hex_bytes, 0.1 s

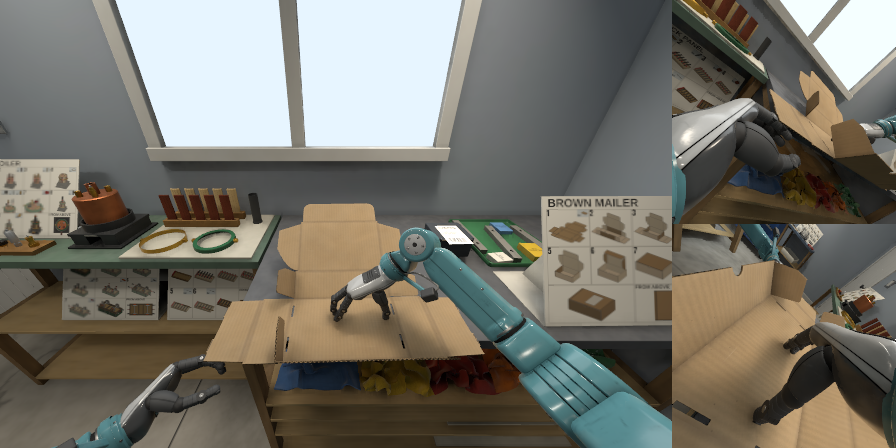R 59 444 363, -3 100 1, -100 -3 0, 96, tips 15 -12 122, 21 104 125, 4 106 125. L -236 475 240, 98 8 20, 20 0 -98, 25, tips 15 -27 124, 21 -67 125, 4 -67 125. Base. Head 0 29. Camera 1259, 0 48 88, 100 0 0

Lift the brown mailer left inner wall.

8008008008008008001758008008008008008008008008008D47EC8027C1817800BAC800800800800800800800800800800800800800800
